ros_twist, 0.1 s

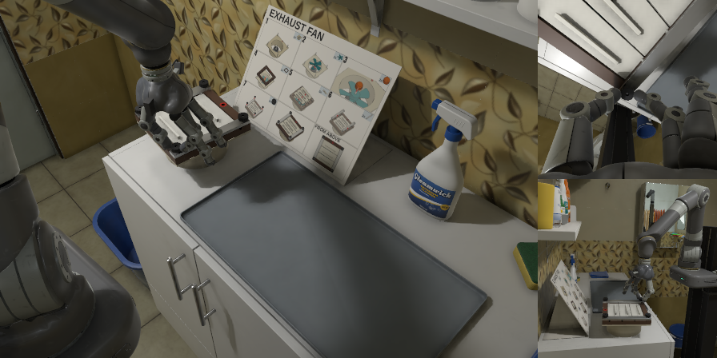R 485 219 129, 1 -3 -100, 40 -92 3, 21, tips 0 -23 176, 30 99 175, 0 21 178, -30 95 176. Camera 26 -463 809, 53 47 -71, 65 -76 -2

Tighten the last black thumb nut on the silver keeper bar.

twist: {linear: {x: 0.003, y: 0.000, z: 0.002}, angular: {x: 0.03, y: -0.09, z: -1.89}}
gripper: {position: 0.006}
thumb: {thumb_x: 0.000, thumb_y: 0.000, thumb_z: 0.000}
index: {index_x: 0.000, index_y: -0.036, index_z: 0.015}
middle: {middle_x: 0.000, middle_y: 0.000, middle_z: 0.000}
ring: {ring_x: 0.000, ring_y: 0.000, ring_z: 0.000}
